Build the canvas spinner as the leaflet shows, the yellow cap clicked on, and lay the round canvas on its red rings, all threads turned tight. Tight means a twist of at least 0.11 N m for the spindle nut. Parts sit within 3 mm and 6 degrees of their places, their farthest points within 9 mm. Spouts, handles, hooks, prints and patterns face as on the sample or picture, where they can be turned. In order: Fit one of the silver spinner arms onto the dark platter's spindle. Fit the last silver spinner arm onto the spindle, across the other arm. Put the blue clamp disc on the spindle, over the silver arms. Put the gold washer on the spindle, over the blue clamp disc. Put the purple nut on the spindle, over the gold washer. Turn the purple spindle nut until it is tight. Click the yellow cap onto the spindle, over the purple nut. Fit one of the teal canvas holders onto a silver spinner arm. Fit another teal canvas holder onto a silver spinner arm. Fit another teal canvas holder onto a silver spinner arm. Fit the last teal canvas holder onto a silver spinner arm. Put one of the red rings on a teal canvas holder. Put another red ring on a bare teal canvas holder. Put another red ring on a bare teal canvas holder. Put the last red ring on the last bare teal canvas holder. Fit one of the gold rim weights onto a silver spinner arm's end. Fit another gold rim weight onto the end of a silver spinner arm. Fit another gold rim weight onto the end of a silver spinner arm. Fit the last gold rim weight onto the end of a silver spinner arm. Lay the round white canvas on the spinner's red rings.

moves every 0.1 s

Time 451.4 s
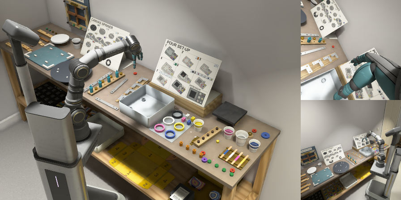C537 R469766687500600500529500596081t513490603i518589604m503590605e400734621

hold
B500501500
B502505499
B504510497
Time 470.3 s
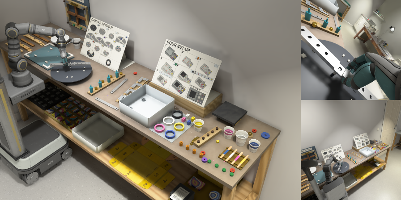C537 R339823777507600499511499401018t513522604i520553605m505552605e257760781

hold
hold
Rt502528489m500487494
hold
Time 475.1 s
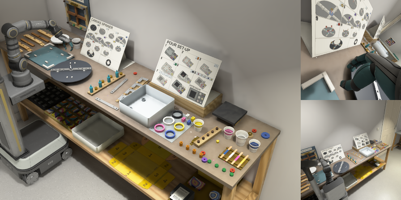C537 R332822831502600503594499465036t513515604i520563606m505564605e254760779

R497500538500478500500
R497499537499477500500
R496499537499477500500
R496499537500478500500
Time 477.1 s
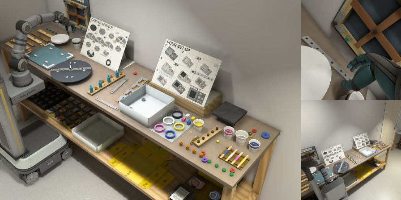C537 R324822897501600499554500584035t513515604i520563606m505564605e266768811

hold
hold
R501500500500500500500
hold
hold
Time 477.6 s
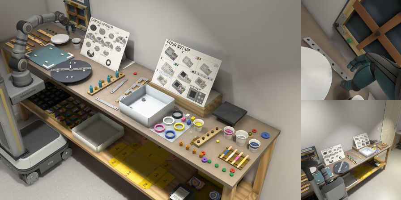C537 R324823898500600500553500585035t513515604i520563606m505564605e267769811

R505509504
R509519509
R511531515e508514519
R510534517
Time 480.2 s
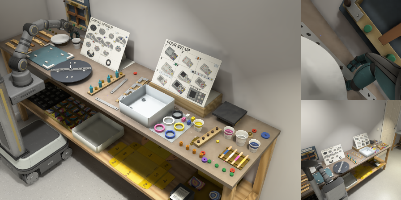C537 R328844910500600500553500585035t513515604i520563606m505564605e272779824

Rt500502500i500497500m500497500
Rt500505500i500494500m500495500
Rm500495500
Rt500504500i500494500m500495500
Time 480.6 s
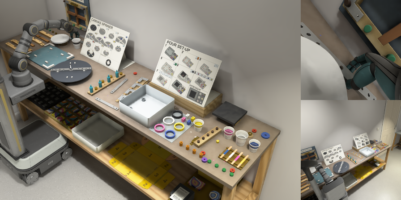C537 R328844910500600500553500585028t513519604i520560606m505559605e272779824

R501501499t500504500i500494500m500495500
Rt500504500i500493500m500495500
Rt500504500i500493499m500495500
Rt500499500m500499500
Rt501511497i499493498m500495498
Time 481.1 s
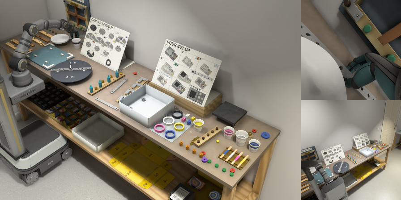C537 R328844910500600500553500585021t513520605i521554606m505555606e272779824

Rt502522493i498490497m500491496
Rt503530489i497486495m499487494
Rt503528489
Rt503528489i498484494m499486494
hold
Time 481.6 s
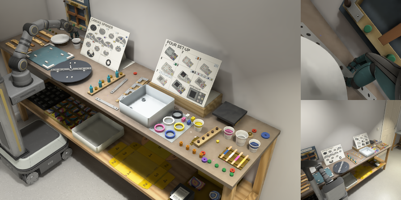C537 R328844910500600500553500585018t513523604i520554606m505554605e272779824

hold
hold
R500490499502500503500
R500478498504500506500
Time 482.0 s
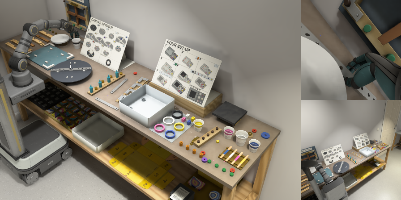C537 R328844909499600501553500585018t513523604i521553606m505553605e272779823

R500462496506500509500
R498454495506500510500
R496452493505500508500
R494456491503500505500
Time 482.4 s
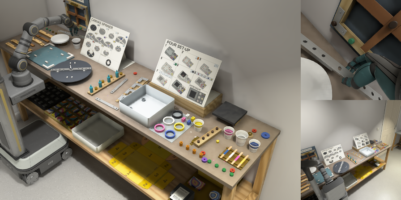C537 R326829908488599507553500585018t513523605i521553606m505553605e274776818

R494465491
R496476493
R498487496
hold
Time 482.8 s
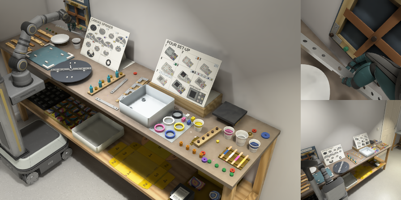C537 R325819906487599508553500585018t513523605i521553606m505553605e272773815

hold
hold
hold
hold
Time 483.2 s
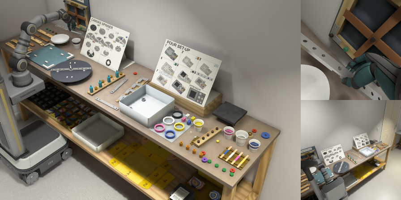C537 R325819906487599508553500585018t513523605i521553606m505553605e272773815

R502499485501503501500
R505498469501506501500
R508496452501509501500t504529488m499487494
R509496443501511501500
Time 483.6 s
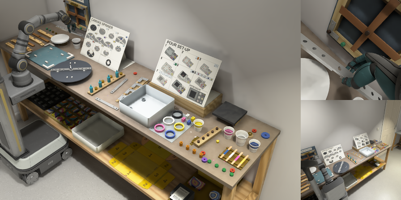C537 R326819897487599510558499581018t513523605i521553606m505553605e269768809

R509497438500513501500
R509497436500513501500
R509497437500513501500
R509497437501513501500
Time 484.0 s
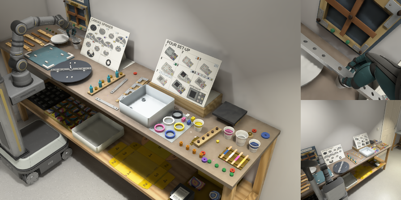C537 R330818874488598513570499571018t513523605i521553606m505553605e262762794

R509497437500513501500
R510497437500513501500
R510497438500513501500
R510497438501513501500
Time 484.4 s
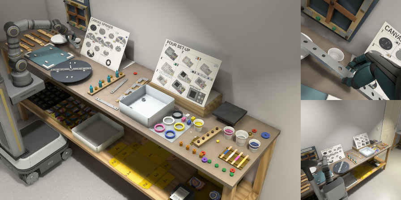C537 R333817851489598516581499558018t513523605i521553606m505553605e254760783

R510497437501513501500
R509497437500513501500
R509497438500513501500
R509497438500513501500
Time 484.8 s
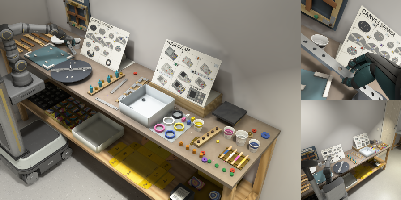C537 R337816828492598519590499544018t513523605i521553606m505553605e247760774

R510497438501512501500
R510497438501513500500
R510497438501513500500
R509498438500513500500
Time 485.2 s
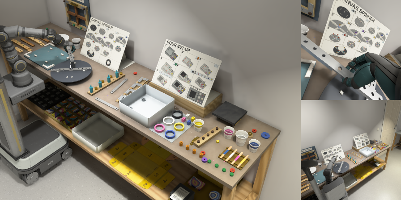C537 R341815805495597522596499528018t513523605i521553606m505553605e243761770

R509498438500513501500
R509500438501513501500
R509504440501512500500
R509509446501511500500e506500497
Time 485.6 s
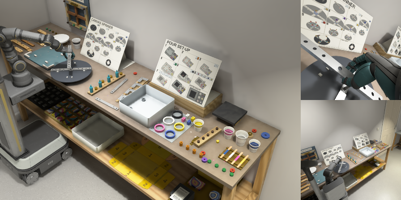C537 R344816782498597524599499513018t513523605i521553606m505553605e242761770

R507514460500508500500e507500498
R504516476500505500500e507499500
R502512490499503500500e504499501
hold
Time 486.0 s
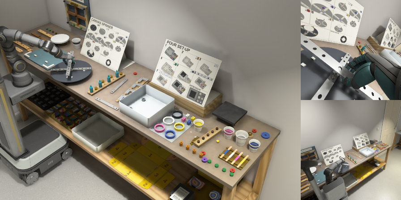C537 R346821771500597524600499505018t513523605i521553606m505553605e245761769

hold
hold
hold
hold
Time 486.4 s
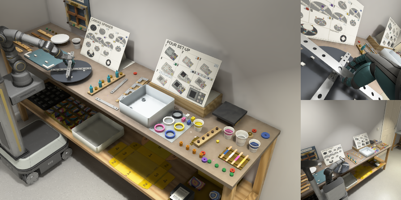C537 R346821771500597524600499504018t513523605i521553606m505553605e245761769

Rt505529488i496484494
R501500502
hold
hold
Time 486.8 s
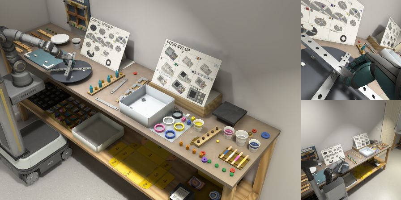C537 R346821771500597524600499504018t515523605i519554606m505553605e245761769

hold
R501502500501494499500t502529488m500489496
R501504500501489498500
R501505500501489498500
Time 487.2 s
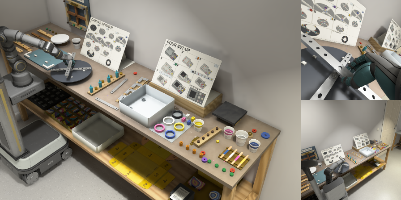C537 R346822771499597524600499508018t515523605i519554606m505553605e246761769

R500504500
R500503501
R500504500
R501505500
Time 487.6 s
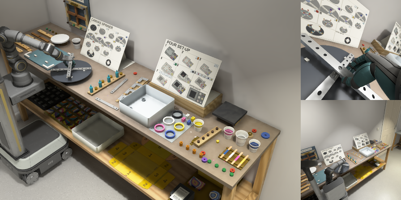C537 R346824771499597525599497516018t514523605i519554606m505553605e247761768

R501505500
hold
R500501501t501529488m500488495
hold
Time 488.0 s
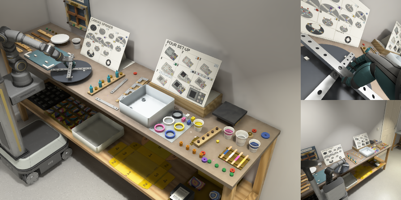C537 R346825771499597525599497516018t514523605i519554606m505553605e248761769

hold
hold
R501506501498504501500
R500513501496507501500
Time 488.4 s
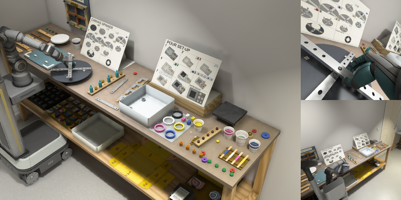C537 R346826771499597524599497514018t512523604i519553606m506553605e247761769

R500518501496506501500
R500517501
R501513501
R501509500
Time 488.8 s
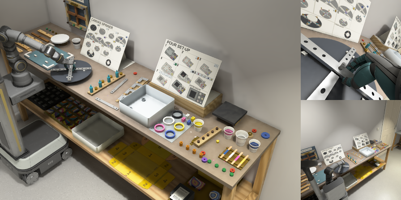C537 R346832771500598521600498509018t512523604i519553606m506553605e248761770

R500507500
R500509501
hold
hold
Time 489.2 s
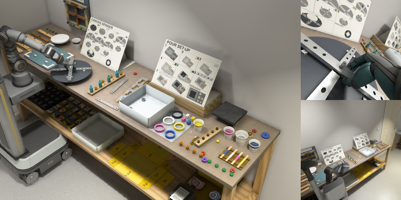C537 R346833771500598521600498509018t512523604i519553606m506553605e249761770

hold
R500496501
R500487501
R501479501
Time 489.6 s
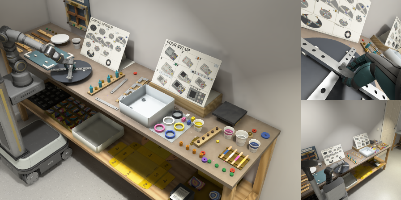C537 R346832771499598521600499509018t512523604i519553606m506554605e248761770

R501473500
R501475500
R500478500
R500486500t505529488i498485494
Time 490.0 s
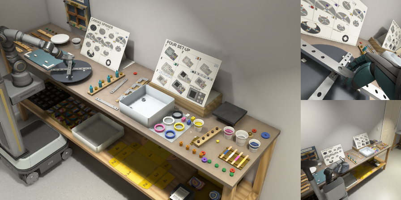C537 R346822771500598521600499509018t512523604i519553606m506554605e245761769

R500493501500500500500
hold
hold
hold
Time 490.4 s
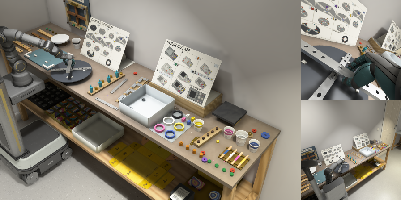C537 R346821771500598521600498509018t513523604i519553606m506553605e245761769

R501501500503501499500
R501502499506501498500
R500504498510501498500
R500504499511501498500
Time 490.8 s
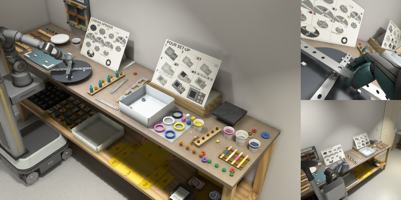C537 R346822771502596527600496508018t513523604i519553606m506553605e245761768

R500503499510502498500
R500502500507502498500
R500501500
R501501500501500500500
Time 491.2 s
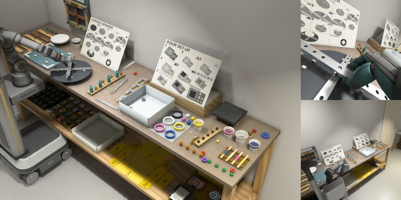C537 R346823771504593536600493506018t513523604i519553606m506553605e244762766

hold
hold
R500499501
hold
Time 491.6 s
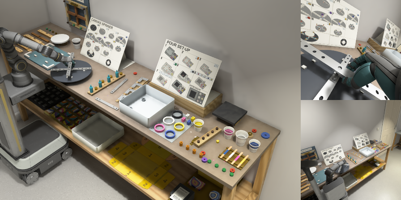C537 R346823771504593536600494506018t513523604i519553606m506553605e245762766

hold
R500502501499500500500
R500504501497500500500
R500505501
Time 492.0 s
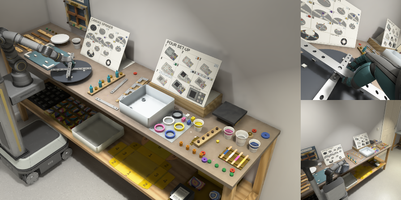C537 R346824771504594534600494506018t513523604i519553606m506553605e244762766

R500504501
R500505500
R501505500
R501504500i499485495m498487494
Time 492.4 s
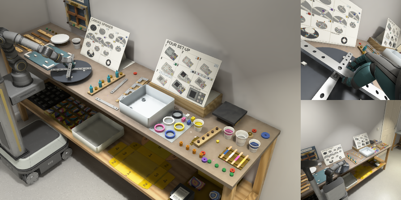C537 R346826771504594534600494506018t513523604i519553606m506553605e245762766

hold
hold
hold
R500506501
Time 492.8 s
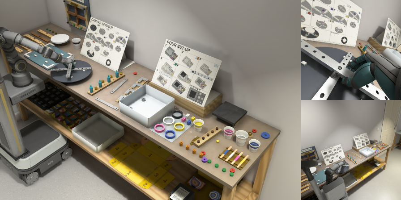C537 R346826771504594533600494506018t513523604i520554606m505553605e245762766

R501513501
R501518500
R501517500
R500513500
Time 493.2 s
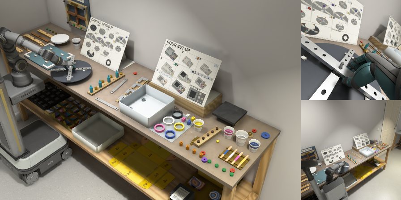C537 R346832771504594534600494506018t513523604i520553606m505553605e247762766

R500509501
R501506501
R501505501
hold
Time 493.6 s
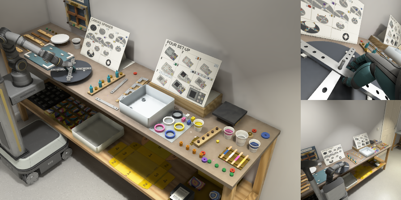C537 R346834771504594534600493506018t513523604i520553606m505553605e248761766

hold
hold
R500499501501500501500
R500493501
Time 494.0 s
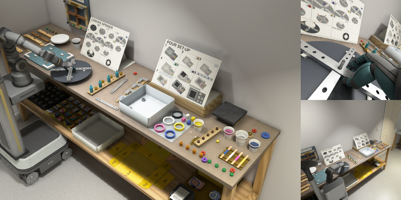C537 R346834771503594534600494506018t513523604i520553606m505553605e248761766

R500492501
R501494501500500500500
hold
hold
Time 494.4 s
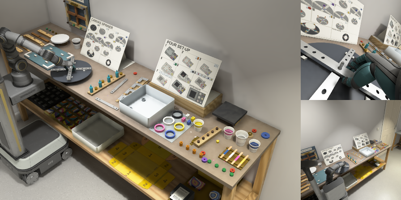C537 R346832771503594534600494506018t513523604i520553606m505553605e248762766

hold
R501500500501500500500
R501501500
R501504501501500500500
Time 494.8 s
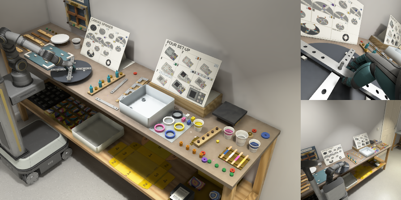C537 R346832771503594535600494506018t513523604i520553606m505553605e248761766

R501506501
R501507501
R501506500
R501505501m500488496
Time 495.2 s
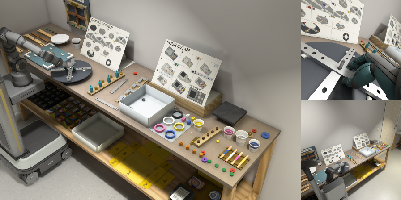C537 R346834771504594535600494506018t513523604i520553606m505553605e249761766

hold
hold
hold
R500498502
R500493502
